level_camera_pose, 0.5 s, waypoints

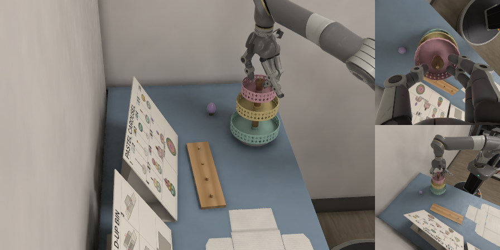R 258 988 1553, 0 100 0, 66 0 -75, 43, tips 0 -34 176, 30 32 178, 0 32 178, -30 123 159. Base. Camera 1245, 1 61 79, 100 -1 0
R564747638500600500566500425043t500500500i500500500m500500500r500500500 B500500500

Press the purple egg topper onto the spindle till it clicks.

R565740638500600500566500425042i500499500r500501498
